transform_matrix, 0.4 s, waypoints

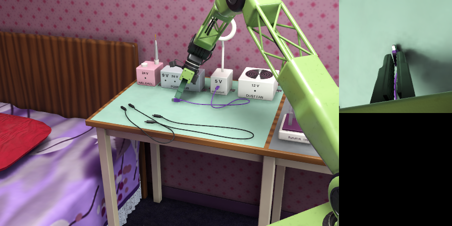R 1001 37 14, 0 48 -88, 83 -49 -27, 7. Camera -455 729 737, 82 -37 -44, -42 -90 -3
matrix: 0.555 0.832 0.001 1.001 0.728 -0.486 0.484 0.037 0.403 -0.268 -0.875 0.014; gripper: 0.007

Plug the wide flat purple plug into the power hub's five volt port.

matrix: 0.565 0.825 0.023 1.002 0.723 -0.509 0.468 0.038 0.398 -0.248 -0.883 0.017; gripper: 0.000
